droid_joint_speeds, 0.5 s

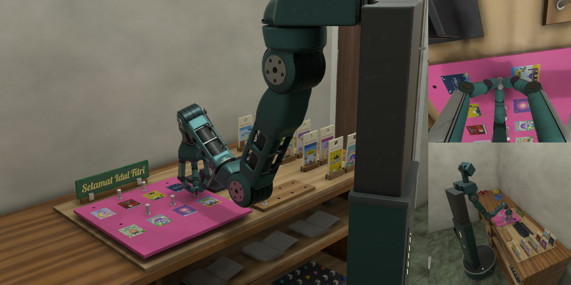R joints 26 18 109 -23 -94 -153, 441 -227 65, -1 0 -100, -47 88 0, 9, tips 0 -12 151, 12 7 151, -11 6 151. Torso joints 643. Base. Camera -239 1091 676, 40 -86 -30, -91 -41 -4

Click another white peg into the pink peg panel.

[0.12, 0.05, 0.21, -0.03, -0.25, -0.09, 0.81, 0.000, -0.021, 0.002, 0.013, 0.009, 0.001, -0.019, 0.013, 0.002, 0.000, 0.000, 0.000, 0.000]
